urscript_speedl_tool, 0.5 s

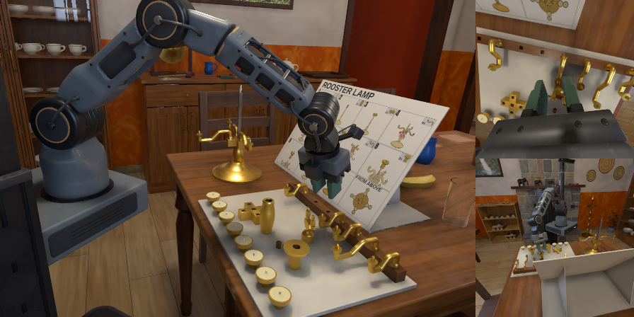R 215 316 693, 27 93 25, 68 0 -74, 30. Base. Camera 1211, 1 35 94, 100 -4 0

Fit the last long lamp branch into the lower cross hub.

speedl(in_tool([-0.059, 0.193, 0.055, -0.23, 0.06, 0.55]), a=5)
rq_move(175)
set_base([0.000, 0.000, 0.000])
